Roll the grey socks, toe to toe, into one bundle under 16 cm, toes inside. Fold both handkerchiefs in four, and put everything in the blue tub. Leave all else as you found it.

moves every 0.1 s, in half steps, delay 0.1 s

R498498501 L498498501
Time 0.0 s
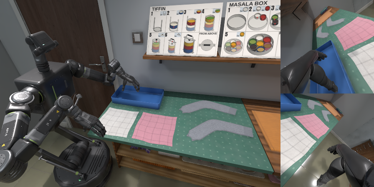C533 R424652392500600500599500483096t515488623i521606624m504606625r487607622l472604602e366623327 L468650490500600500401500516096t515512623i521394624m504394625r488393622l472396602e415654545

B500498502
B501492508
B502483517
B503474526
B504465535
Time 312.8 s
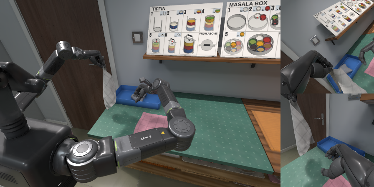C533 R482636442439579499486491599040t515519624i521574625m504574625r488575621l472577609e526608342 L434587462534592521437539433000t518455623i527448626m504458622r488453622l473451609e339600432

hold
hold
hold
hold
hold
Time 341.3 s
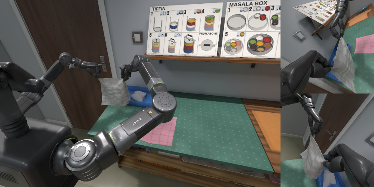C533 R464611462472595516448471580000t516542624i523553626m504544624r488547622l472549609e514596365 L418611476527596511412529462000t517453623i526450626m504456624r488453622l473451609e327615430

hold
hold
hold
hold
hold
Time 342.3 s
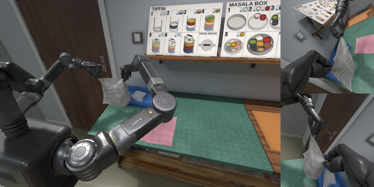C533 R464611462472595516448471580000t516542624i523553626m504544624r488547622l472549609e514596365 L418611476527596511412529462000t517453623i526450626m504456624r488453622l473451609e327615430

hold
hold
hold
hold
hold
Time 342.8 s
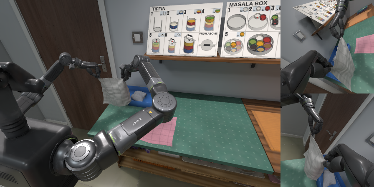C533 R464611462472595516448471580000t516542624i523553626m504544624r488547622l472549609e514596365 L418611476527596511412529462000t517453623i526450626m504456624r488453622l473451609e327615430

hold
hold
hold
hold
hold
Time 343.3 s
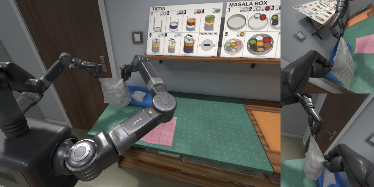C533 R464611462472595516448471580000t516542624i523553626m504544624r488547622l472549609e514596365 L418611476527596511412529462000t517453623i526450626m504456624r488453622l473451609e327615430

hold
hold
hold
hold
hold
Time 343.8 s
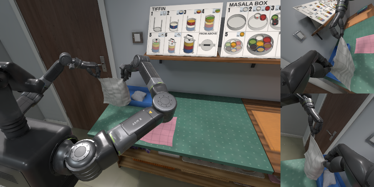C533 R464611462472595516448471580000t516542624i523553626m504544624r488547622l472549609e514596365 L418611476527596511412529462000t517453623i526450626m504456624r488453622l473451609e327615430

hold
hold
hold
hold
hold
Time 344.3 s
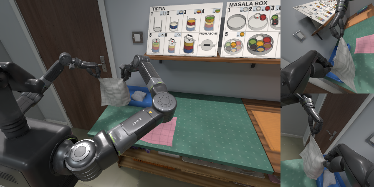C533 R464611462472595516448471580000t516542624i523553626m504544624r488547622l472549609e514596365 L418611476527596511412530462000t517453623i526450626m504455624r488453622l473451609e327615430

hold
hold
hold
hold
hold
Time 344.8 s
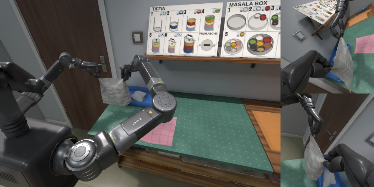C533 R464611462472595516448471580000t516542624i523553626m504544624r488547622l472549609e514596365 L418611476527596511412529462000t517453623i526450626m504455624r488453622l473451609e327615430

hold
hold
hold
hold
hold
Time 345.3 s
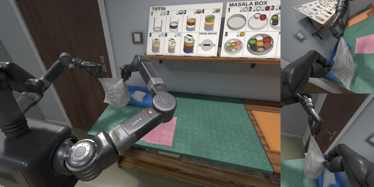C533 R464611462472595516448471580000t516542624i523553626m504544624r488547622l472549609e514596365 L418611476527596511412529462000t517453623i526450626m504455624r488453622l473451609e327615430

hold
hold
hold
hold
hold
